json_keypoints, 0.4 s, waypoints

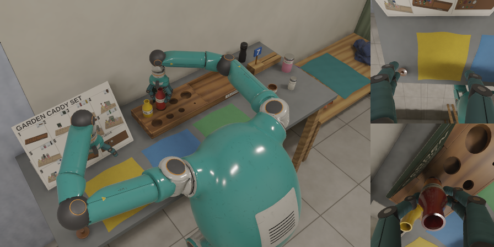R 584 -36 924, 1 1 -100, -69 -72 -1, 39, tips 0 -29 145, 12 28 147, -12 27 146. L 341 393 1024, 1 0 -100, 0 -100 0, 126, tips 0 75 145, 12 -74 147, -12 -74 147. Base. Camera -460 566 2074, 54 -39 -74, -59 -81 0
{"right": {"points": [583.1, -37.6, 1044.5, 604.6, -15.1, 924.8, 563.3, -57.9, 924.2], "thumb": [0.0, -28.8, 145.3], "index": [11.5, 28.5, 146.5], "middle": [-11.5, 27.0, 146.3]}, "left": {"points": [339.5, 393.1, 1144.3, 340.7, 319.6, 1024.5, 340.8, 465.7, 1024.0], "thumb": [0.0, 75.1, 145.4], "index": [11.5, -74.1, 146.5], "middle": [-11.5, -74.1, 146.5]}, "base": [0.0, 0.0, 0.000]}

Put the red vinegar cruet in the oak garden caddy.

{"right": {"points": [583.6, -35.7, 1034.7, 599.3, -20.3, 914.6, 568.2, -52.2, 914.8], "thumb": [0.0, -10.7, 139.8], "index": [11.5, 13.7, 142.6], "middle": [-11.5, 14.7, 142.8]}, "left": {"points": [341.0, 392.2, 1144.6, 341.1, 319.1, 1024.7, 341.0, 465.2, 1024.6]}, "base": [-0.1, -0.1, 0.000]}
